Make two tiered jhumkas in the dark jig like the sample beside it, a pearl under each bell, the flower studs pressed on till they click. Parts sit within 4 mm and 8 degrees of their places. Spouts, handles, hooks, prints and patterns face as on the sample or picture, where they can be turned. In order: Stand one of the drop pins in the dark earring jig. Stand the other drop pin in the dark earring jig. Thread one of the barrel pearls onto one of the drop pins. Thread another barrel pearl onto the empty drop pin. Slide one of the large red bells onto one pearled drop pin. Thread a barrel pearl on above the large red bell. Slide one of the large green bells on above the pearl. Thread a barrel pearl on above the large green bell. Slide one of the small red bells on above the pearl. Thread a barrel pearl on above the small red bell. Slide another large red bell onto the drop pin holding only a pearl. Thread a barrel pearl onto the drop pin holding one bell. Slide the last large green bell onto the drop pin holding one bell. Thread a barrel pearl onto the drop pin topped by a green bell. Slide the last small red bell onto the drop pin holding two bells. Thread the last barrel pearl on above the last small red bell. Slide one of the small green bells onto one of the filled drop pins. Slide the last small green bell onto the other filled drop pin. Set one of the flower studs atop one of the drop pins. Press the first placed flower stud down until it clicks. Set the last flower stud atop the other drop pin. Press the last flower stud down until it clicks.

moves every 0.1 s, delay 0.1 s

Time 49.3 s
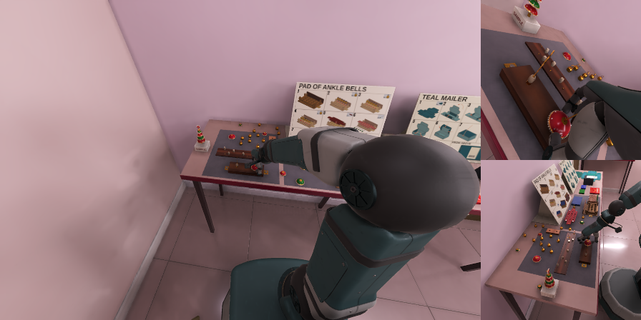C546 R518635372500600500481500598024t516520607i517573608m506545564e541530275

Rt498495501i499505500
Rt500496501m500499503
Rt501498500m500499505
Rm500500506
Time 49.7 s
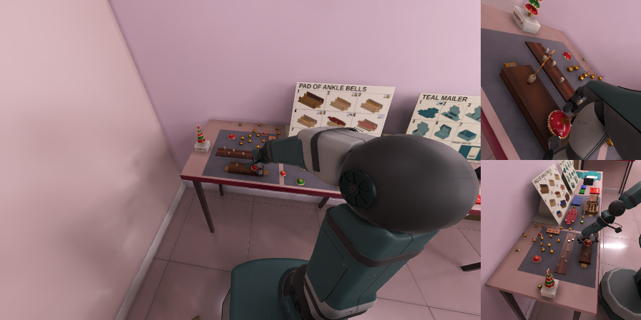C546 R518635372500600500481500598030t515516608i516578608m506544566e541530275

Rm500500506
Rm500500505
Ri500500499
Rm500500502
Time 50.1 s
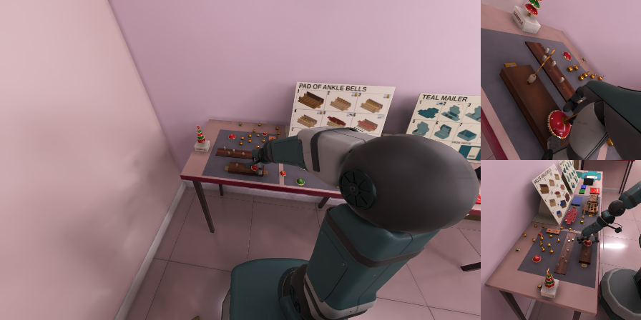C546 R518635372500600500481500598030t516516607i516578608m506544573e541530275

hold
R500498500
R500487500
R500474500
R500460500
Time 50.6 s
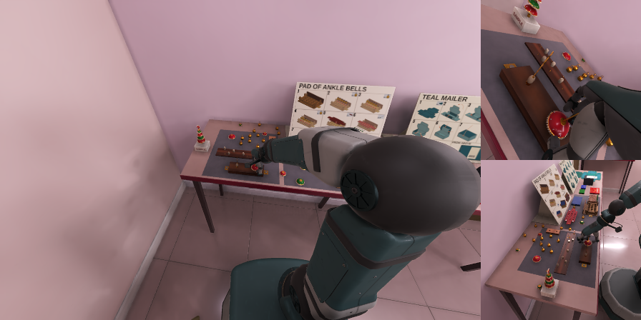C546 R518631372500600500481500598030t516516607i516578607m506544574e542529271

R501452501500501501500t501505499i501494500
R503458507501505503500t501512499i501488500
R505470515501510506500
R507485521502513508500t501510500i501490500
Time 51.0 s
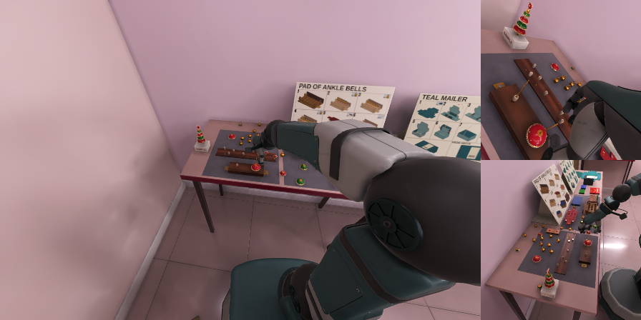C546 R519615374498600501484499599024t517520606i517573607m506544574e543529265

R509495523503515510500i501495500
R510501524503515510500
R510504524503515510500t499495500i500498500
R510512524503515511500t499496499i500496499m500500498
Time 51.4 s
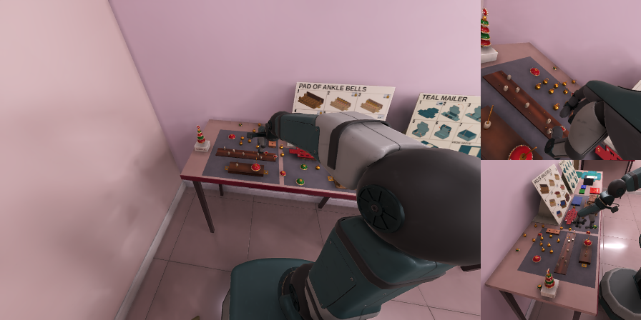C546 R522611384484598506508495600009t517530607i518564607m506544574e542529272

R510520524504515511500t500499500i499500500m500500501
R509531523504513510500t500502499i500499499m500500499
R508539520503511509500t501503501i500501501m500500501
R506538513502508506500t500501500i500499500
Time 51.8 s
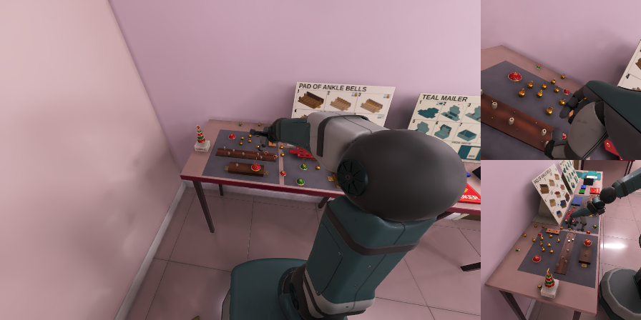C546 R525619393472595514527493596011t517527606i518563607m506544574e542531280

R504532507502505504500t500502499i500497499m500500498
R503521503t500502500i500501500m500500501
R502512501
hold
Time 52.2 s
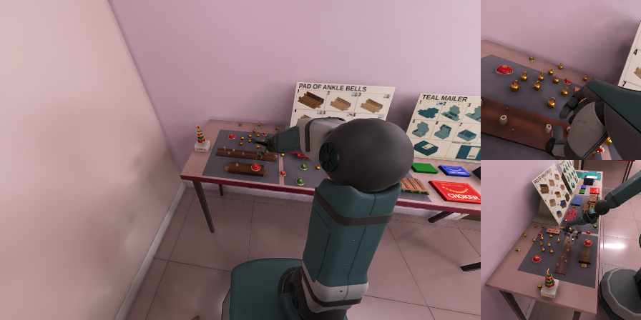C546 R526633398467592519535493593008t517530606i518561607m506543572e542534289

hold
R500500500
hold
R499501500
R495504502500499500500
R491507505500498500500
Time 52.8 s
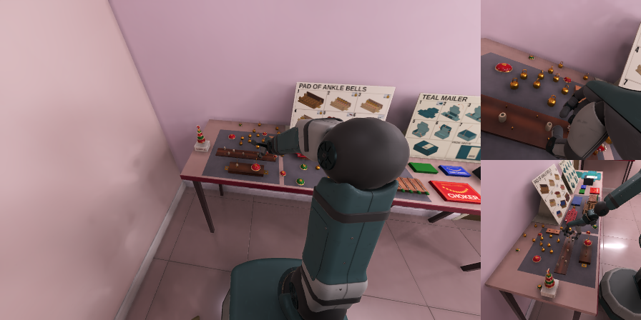C546 R526634398467592519535493593008t517530607i518564608m506543574e541535291

R492511505
R495512503
R498510501
R499506500
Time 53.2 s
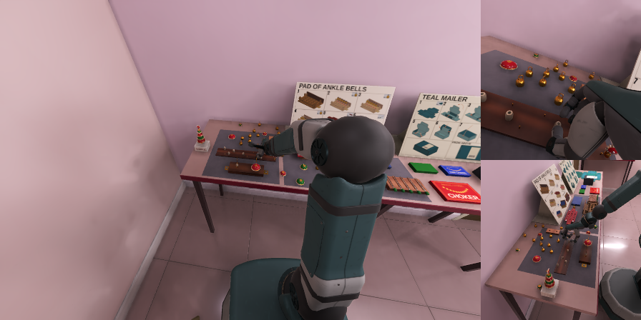C546 R523639399467592519533493594008t517530607i518564608m506543574e540536295

R500503500
hold
hold
Rt500504500i500495500
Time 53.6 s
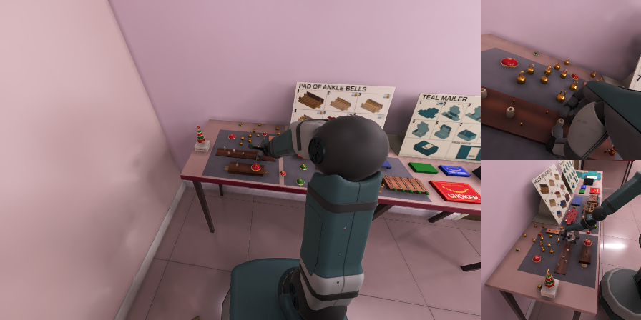C546 R523640399467592519533493594008t518531606i518564608m506543574e540537295

hold
Rt500504500
Ri501495500
Rt500502500i501495500
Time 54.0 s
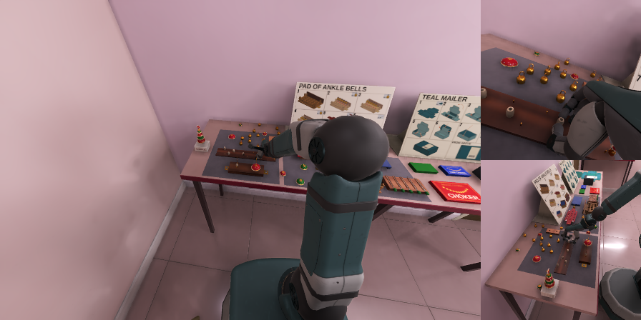C546 R523640399467592519533493594002t518534607i518559608m506543574e540537295

Ri501495500
Rt500499499i500500499
Rt500500498i500499498m500500498
Rm500500497
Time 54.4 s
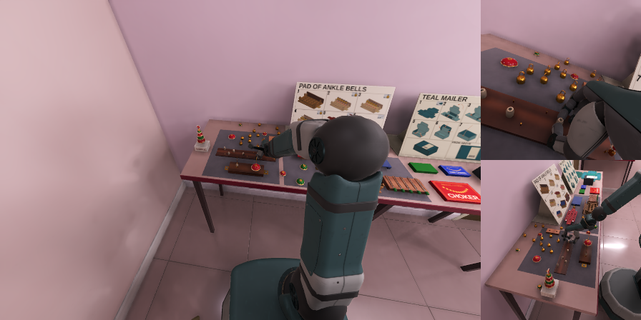C546 R523640399467592519533493594001t518534606i519557607m506544574e540537295

Rt499503499i500498500
Rm500500497
Rm500500497
Ri500498499
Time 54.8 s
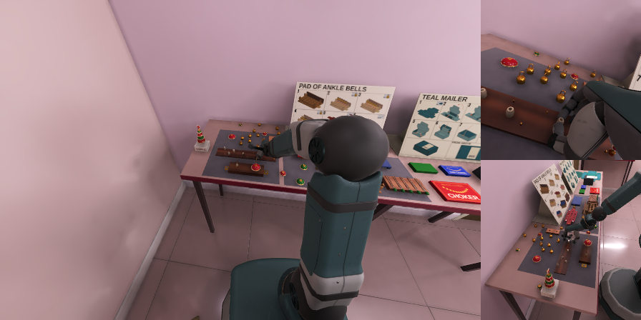C546 R523640399467592519533493594000t518535606i519556608m506544570e540537295

Rm500500498
hold
R500498500
R500488500
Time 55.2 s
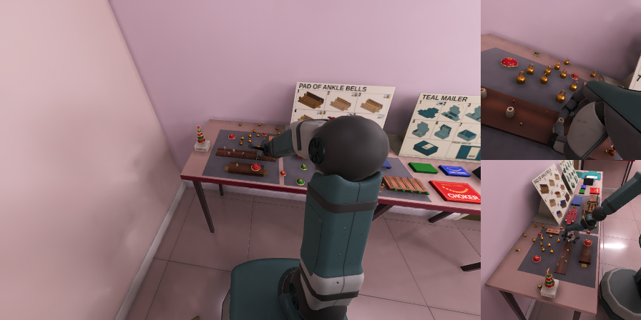C546 R523640399467592519533493594000t518535606i519556608m506544568e541537295

R499475499
R498461494500499500500
R497454487
R496453479500499500500
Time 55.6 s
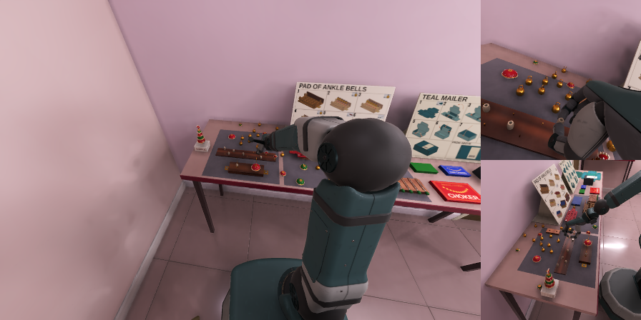C546 R523628398467592519533493594000t517535606i519556608m506544568e541534289

R495457471500498500500
R492469462500497500500
R491481456499497500500
R491495460499497500500
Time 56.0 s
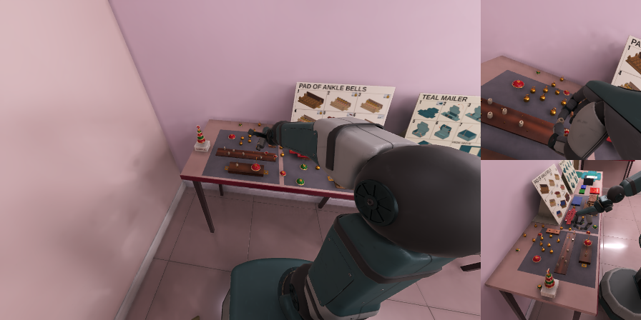C546 R520611382466592518529493595000t517535606i519556608m506544568e543529265

R493504470499497500500
R495508483t501502499i501497498
R497507493i500497499
R499504499
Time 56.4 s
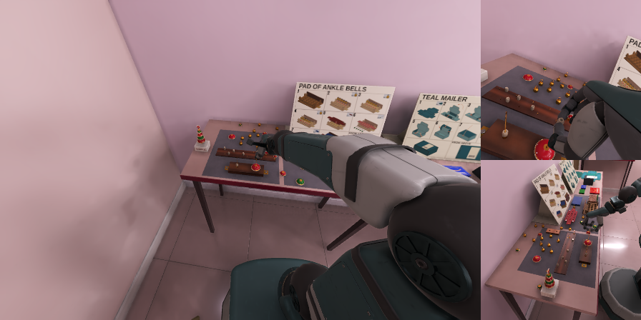C546 R518613373466592516527493596000t518535606i519556608m506544568e544529258

Ri500498499
hold
hold
R500505500
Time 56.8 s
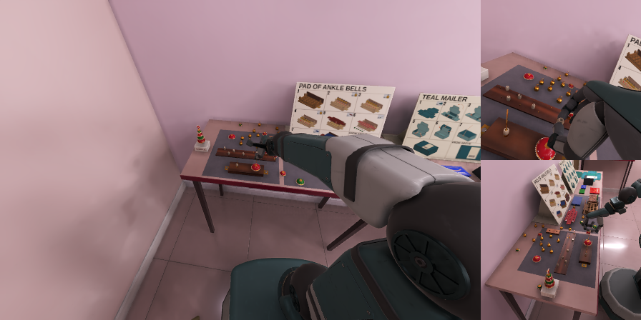C546 R518614373466592516527493596000t518535606i519556608m506544568e544529258

R501509499
R501510499
R500510500
R500516500
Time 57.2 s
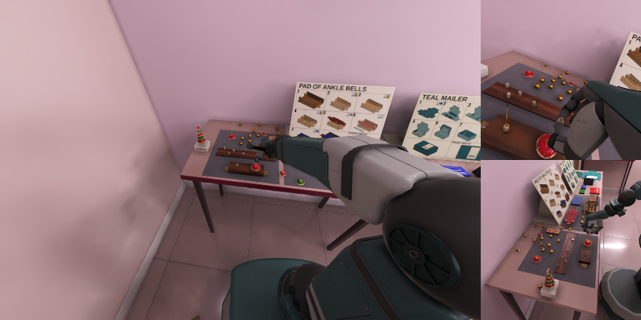C546 R518617373466592516527493596000t518535606i519556608m506544568e544529260

R500524500
R500527500
R500526500
R501519500
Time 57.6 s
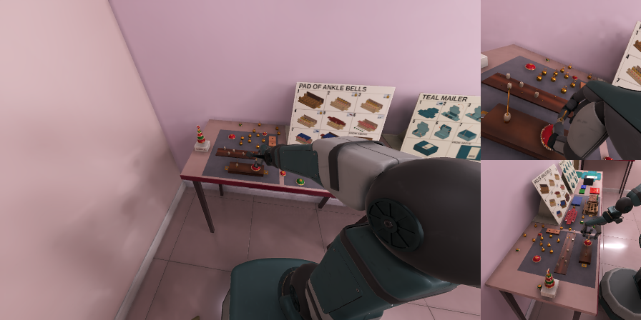C546 R518627373466593516527493596000t518535606i519556608m506544568e543529265

R501510500t500501500
R500504500i500499500
R500501500t500499500i500501500
Rt500497500i500503500
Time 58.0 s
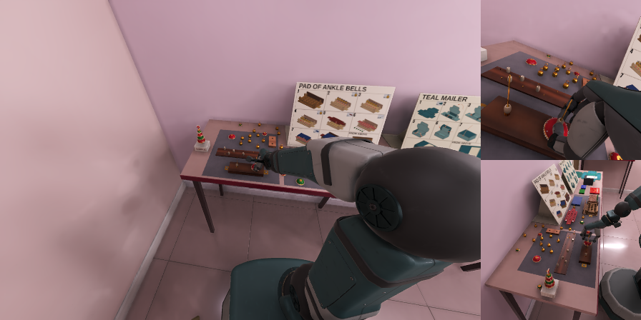C546 R518631373466592516527493596001t518534606i519556608m506544568e542529269

Rt500495500i499505500
hold
Rt500499500i499505500m500500502
Rm500499503
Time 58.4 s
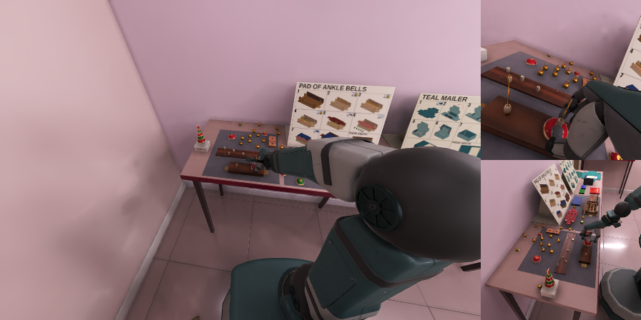C546 R518631373466593516527493596008t518530606i518561608m506544568e542529269

Rm500499504
hold
Rm500500502
Rm500501502
hold
R500498500
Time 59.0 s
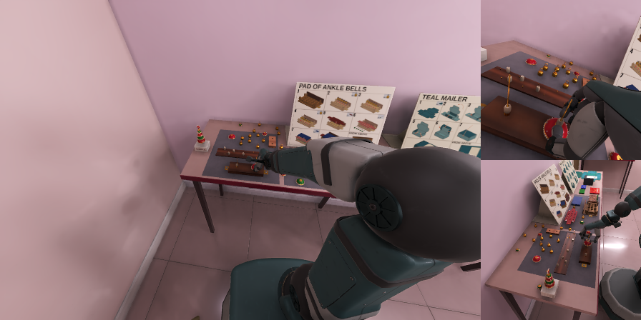C546 R518631373466593516527493596008t518531606i518564608m506543573e542529269

R500487500
R501473500
R503459500500501500500
R508453500500502500500t499494500i499506500
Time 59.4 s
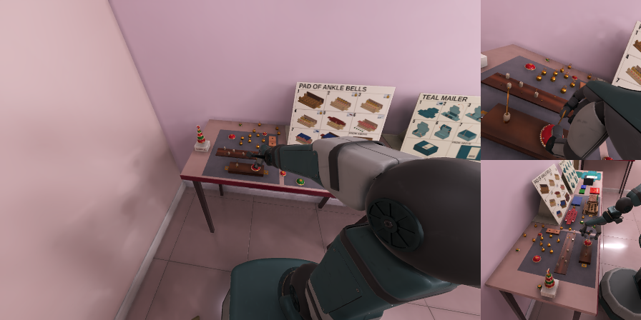C546 R519621373466592516528493596008t518531606i518564608m506543574e543529262

R526466501499506500500t498487501i499512500
R544486502498511500500t498490500
R553501503498513500500t499492500
R556510503498514500500
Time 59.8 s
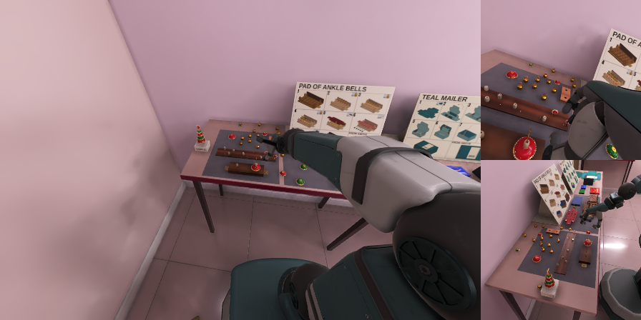C546 R534612374468593519540495591025t516520607i517575608m506544574e544529256

R556516502498513499500
R556521502498513499500
R556522502498513500500
R556523502498513500500
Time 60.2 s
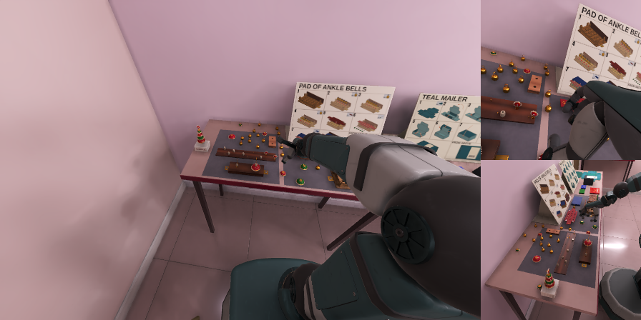C546 R556619375472593522557498582027t516518607i517576608m506544574e544529262

R556523502498513500500
R553524501498511500500
R539527500499508499500
R524529500500505499500
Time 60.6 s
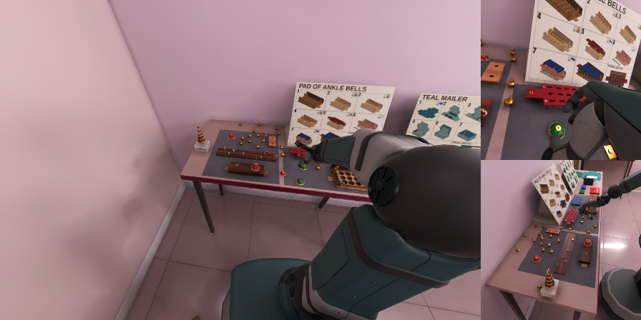C546 R574628376474594523568500573027t516518607i517576608m506544574e547529270

R512523499
R505513499
R502505499
hold
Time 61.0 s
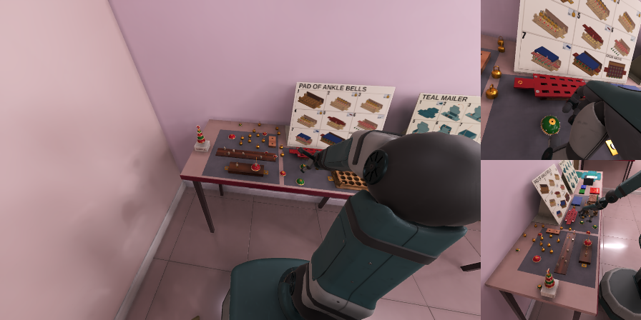C546 R578636376475594524570500571027t516518607i517576608m506544574e550531277

hold
hold
R498503504501502502500
R497506507503504503500
R498510508503504503500
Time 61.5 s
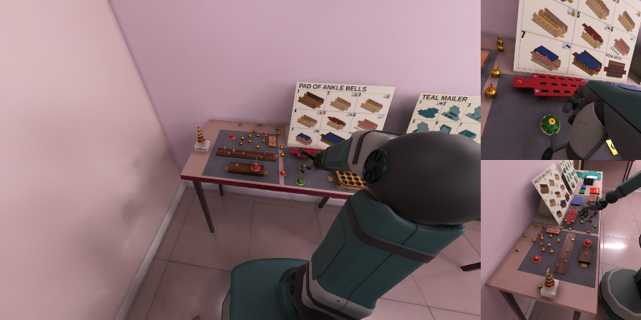C546 R578637377474593526571500570027t516518607i517576608m506544574e551531279

R498511506503503503500
R499511504
R500509501
R500505500
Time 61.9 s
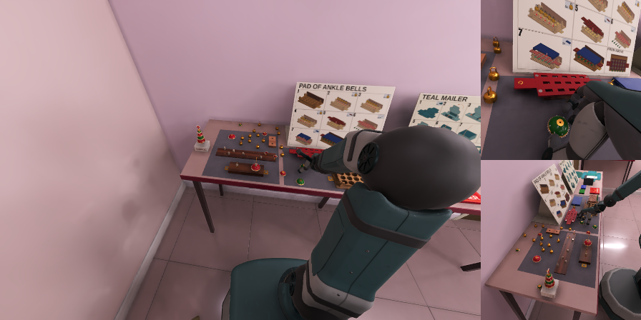C546 R577641379472591530574500568027t516518607i517576608m506544574e552532283

hold
Rt500505500i500495500
hold
Ri500495500
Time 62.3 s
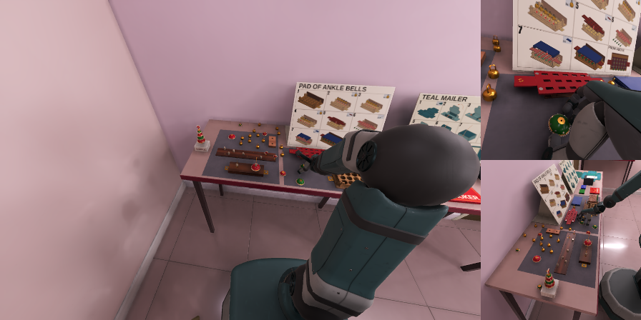C546 R577642379472591530574500568023t517520606i517572608m506544574e552532283

Ri500495500
Rt500502500i501495500
Ri501495500
Rt499499500i500499500
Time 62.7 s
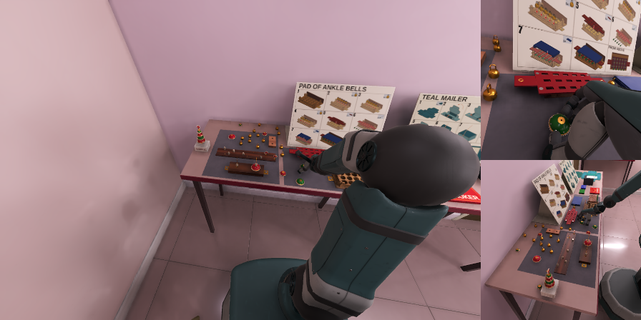C546 R577642379472591530574500568020t517521607i517568608m506544574e552532283

Rt499501499i500497498m500500499
Rt500504499i501495498m500500497
Ri501495498
Rt500506499i501493498m500500497
Rm500500497
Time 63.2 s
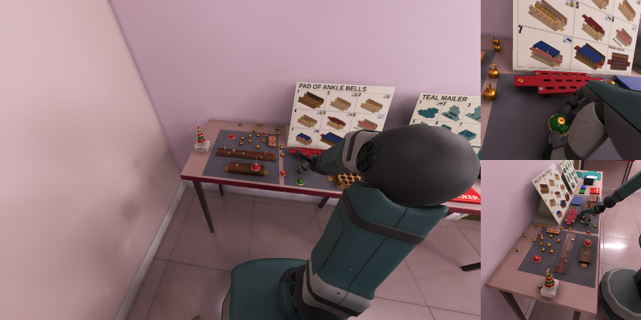C546 R577642379472591530574500568019t517522607i517569608m506544571e552532283

Rm500500497
Rm500500497
hold
Rm500500497
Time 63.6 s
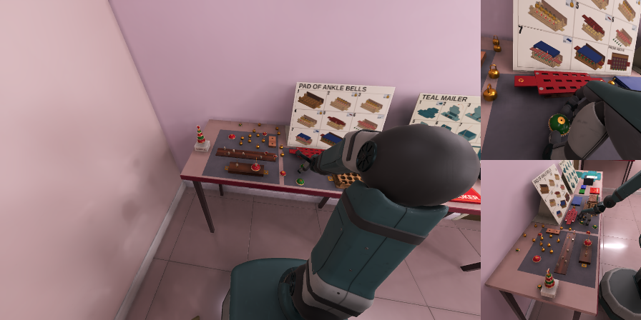C546 R577641379472591530574500568019t517522607i517569608m506544567e552532283

hold
R501499500
R501488500t500504498i501493497m500501498
R498473500t500503498i501495498m500501498
R488463498500497500500t500501499i501496499m500501499
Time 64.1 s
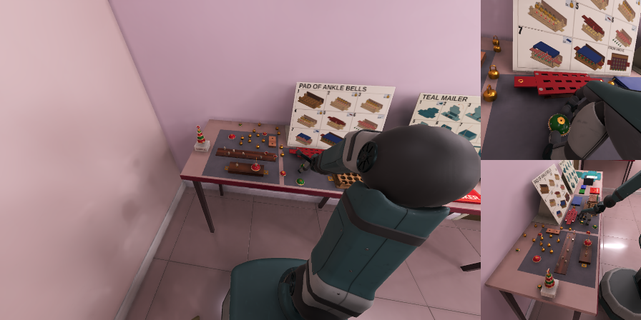C546 R577638379472591530574500568019t517522607i517569608m506544564e551531279

R475461497500495500500m500500502
R461466496500492500500
R452473496500489500500m500499503
R447478496500488500500
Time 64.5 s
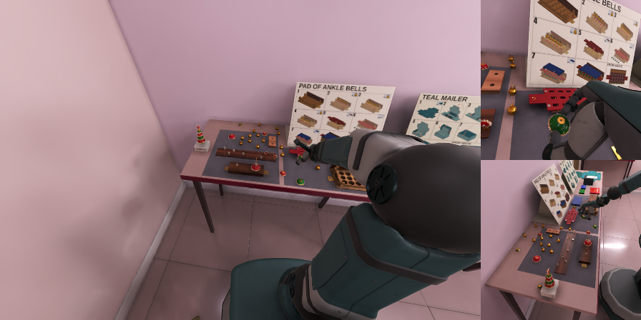C546 R565623378470591528567500574020t517522607i517569608m506544566e545529266

R445479495500487500500
R444479495500487500500t499502498i500496498
R444481495499487501500m500500499
R442486495499486501500t500503498i501495498
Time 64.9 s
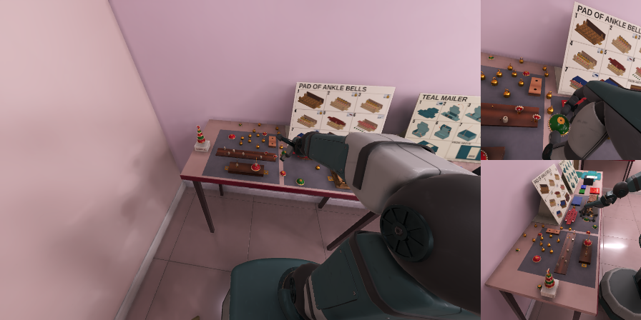C546 R546615376466591523554499584019t517522607i517569608m506544567e544529260

R441492495500486501500i501495498m500501498
R448499495500488501500
R459504496500490501500
R475507498
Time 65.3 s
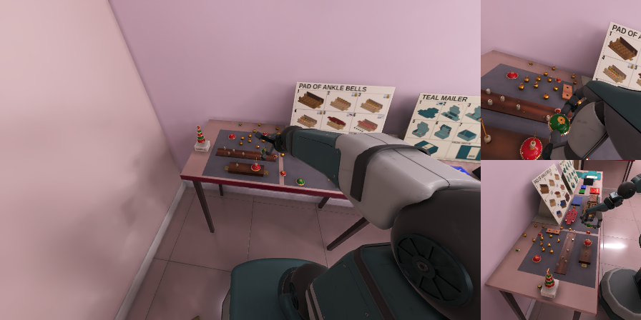C546 R522611373462591515537500593019t517522607i517569608m506545565e544529258

R488508499t499501499
R496505500500499500500
R498502500t499500499i500496498m500499501
Rm500499502
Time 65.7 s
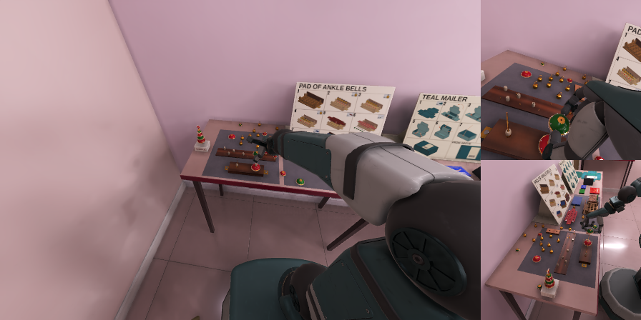C546 R518614373462591513533500594020t517522607i517569608m506545565e544529259

hold
R500501500m500500502
R501506500
R501512500
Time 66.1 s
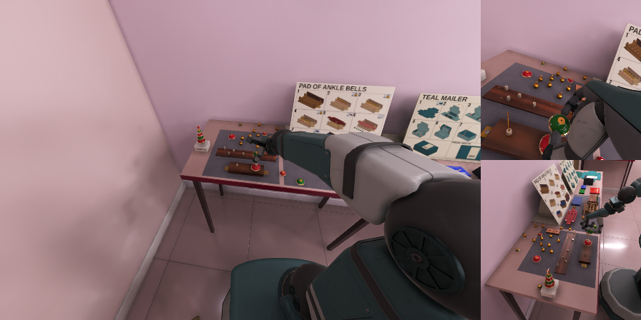C546 R518614373462591513533500594020t517521607i517568608m506544567e544529259

R501513500
R500512500
R500511500
R500514500
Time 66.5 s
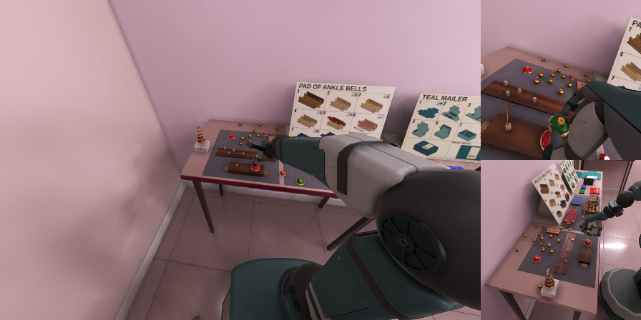C546 R518620373462591513533500594020t517521607i517568608m506544568e543529262

R500520500
R500524499
R500520500
R501512500i500498500
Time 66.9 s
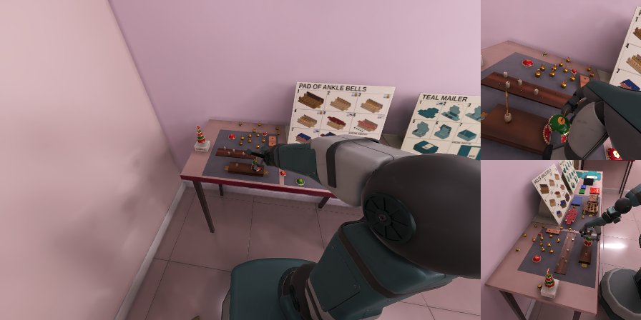C546 R518629372462591513533500594020t517521607i517568608m506544568e543529268

R501505500i500499500
Rt500499500i500501500
Rt499496500i500503499
Rt499494501i499505500
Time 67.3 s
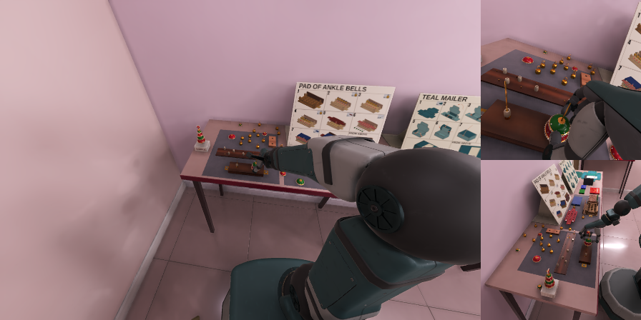C546 R518630372462591513533500594020t517521606i517569608m506544568e542529269

Rt500497500i499506500m500500502
Rm500500504
Rm500500505
Rt500501500i500501500m500500504
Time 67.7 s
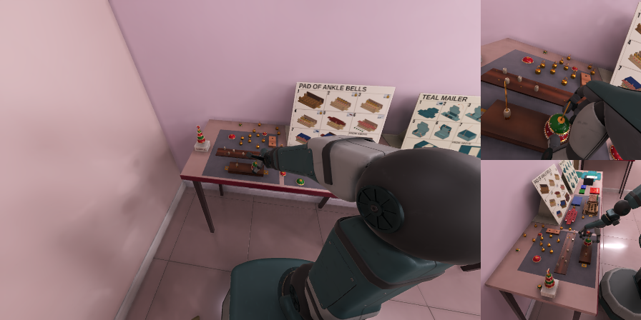C546 R518630372462591513533500594027t517517607i516575608m506544570e542529269

hold
Rm500500502
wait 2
R500487500
R500472500
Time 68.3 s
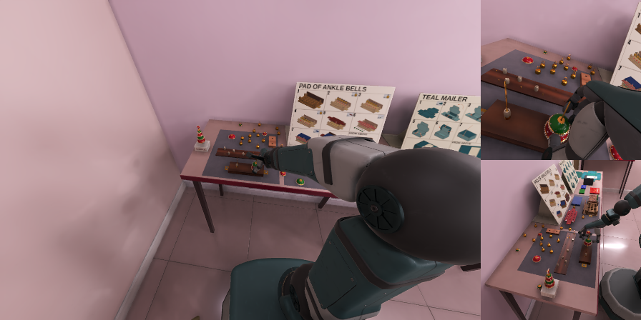C546 R518628372462591513533500594027t516518607i516575608m506544574e543529267

R501458501500499499500
R502455504500497497500t501506500i501494500
R504468511500493493500t501512500i501488500
R506486517501489489500i501489500
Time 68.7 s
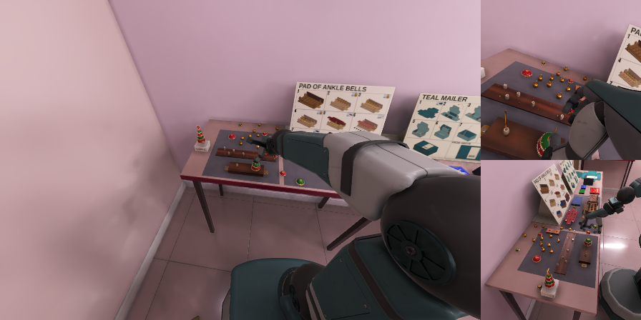C546 R519613374464593513530499595023t517520607i517573608m506544574e544529260

R507497520501487487500i501495500
R508499520501487486500t500497500
R508500519501486486500t500496499i501497499m500500498
R508502519501486486500t500499500i500498500m499500500
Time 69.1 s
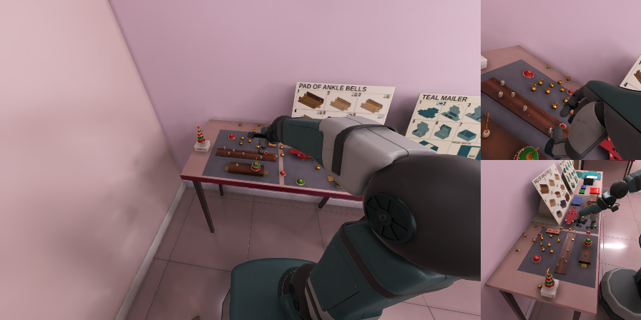C546 R523611383483598508508493599013t517526607i518565608m506544574e543529268

R508508519501487487500t500503500
R507516519501487487500t500504500m500500501
R506529517501488488500t500501499i500499499
R506539514501490490500t500502498i500496498m501500497
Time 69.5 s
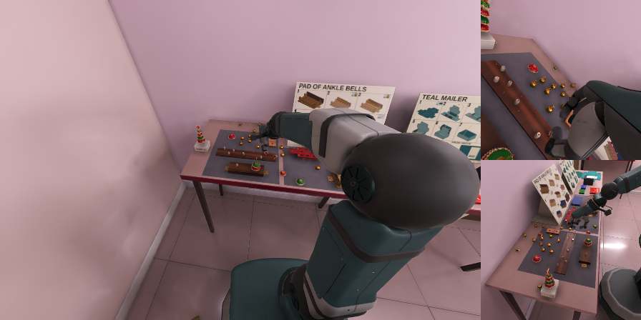C546 R526618391501600508487493599009t517529606i518563608m506544574e542531279

R505541509501493493500t500500499i500499500m501500500
R503534505501496496500t500502500i500498500m500500499
R501522502t500501501i499502501m499500502
R501513500m499500501
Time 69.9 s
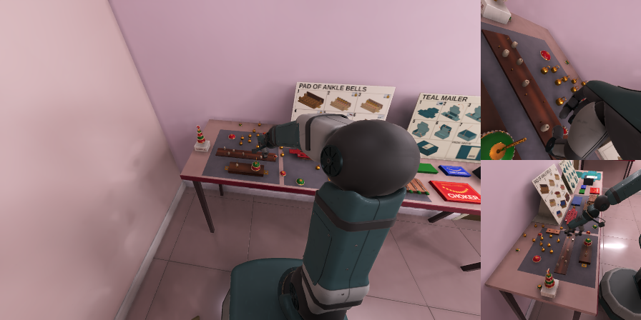C546 R528632393507599509480493598007t517530606i518561607m507543573e541533287

R500505500500500500500
R500501500i500501500
hold
hold
R499507500
